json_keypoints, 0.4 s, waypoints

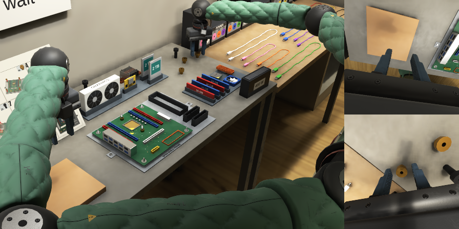R 923 -587 24, 0 0 -100, 55 83 1, 44. L 758 334 175, 0 0 -100, -6 -100 0, 42. Camera 50 830 823, 48 -67 -57, -80 -60 3
{"right": {"points": [922.9, -587.2, 144.2, 905.6, -613.4, 24.0, 941.1, -560.1, 24.4]}, "left": {"points": [758.4, 334.6, 295.0, 756.1, 303.0, 175.1, 760.0, 365.3, 174.9]}}

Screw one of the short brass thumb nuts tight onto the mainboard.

{"right": {"points": [923.4, -587.6, 144.0, 918.1, -595.3, 24.0, 929.2, -578.6, 24.1]}, "left": {"points": [758.5, 334.5, 295.0, 756.2, 303.0, 175.1, 760.1, 365.3, 174.9]}}
